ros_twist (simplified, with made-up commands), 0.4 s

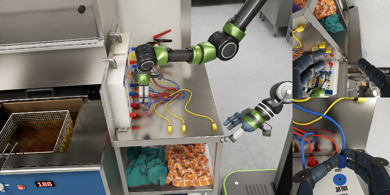R 657 -37 120, 11 18 -98, -13 98 17, 6, tips 0 -10 143, 12 13 146, -12 13 147. L 344 206 140, 62 -29 -73, 42 91 0, 60, tips 0 39 145, 12 -38 147, -12 -38 147. Base. Camera 557 952 878, 7 -80 -60, -100 -2 -9

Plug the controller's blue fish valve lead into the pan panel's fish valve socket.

right_twist: {linear: {x: 0.011, y: 0.000, z: -0.002}, angular: {x: 0.00, y: 0.00, z: 0.00}}
right_gripper: {position: 0.000}
right_thumb: {thumb_x: 0.000, thumb_y: 0.000, thumb_z: 0.000}
right_index: {index_x: 0.000, index_y: 0.000, index_z: 0.000}
right_middle: {middle_x: 0.000, middle_y: 0.000, middle_z: 0.000}
left_twist: {linear: {x: 0.000, y: 0.000, z: 0.000}, angular: {x: 0.00, y: 0.00, z: 0.00}}
left_gripper: {position: 0.060}
left_thumb: {thumb_x: 0.000, thumb_y: 0.000, thumb_z: 0.000}
left_index: {index_x: 0.000, index_y: 0.000, index_z: 0.000}
left_middle: {middle_x: 0.000, middle_y: 0.000, middle_z: 0.000}
cmd_vel: {linear: {x: 0.000, y: 0.000}, angular: {z: 0.000}}
